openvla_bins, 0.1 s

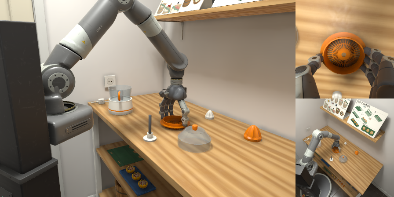R 138 98 1137, -1 96 27, -54 -23 81, 121, tips 0 -76 176, 30 62 178, 0 68 178, -30 62 178. Camera 434, 1 -96 -26

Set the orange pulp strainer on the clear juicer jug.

127 124 127 128 128 128 178 128 128 128 128 128 128 128 128 128 128 128 128
